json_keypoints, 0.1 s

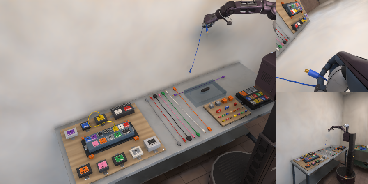R 563 111 501, 51 -7 -86, 26 96 7, 0, tips 14 29 91, 16 44 92, 6 38 53, -8 36 47, -18 36 43. Base. Camera -661 1151 1311, 70 -30 -65, -44 -90 -6
{"arm": {"points": [502.6, 119.6, 604.1, 560.8, 101.2, 500.3, 566.0, 120.5, 501.8], "thumb": [14.5, 29.5, 90.6], "index": [15.8, 43.6, 91.7], "middle": [5.8, 37.9, 52.6], "ring": [-8.4, 36.2, 46.9], "little": [-18.4, 35.5, 42.8]}, "base": [0.0, 0.0, 0.000]}

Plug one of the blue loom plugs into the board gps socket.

{"arm": {"points": [490.2, 119.2, 633.3, 548.3, 101.0, 529.4, 553.5, 120.2, 530.9], "thumb": [15.4, 36.5, 87.7], "index": [16.9, 37.6, 88.6], "ring": [-8.7, 36.0, 46.2], "little": [-18.1, 35.5, 42.7]}}
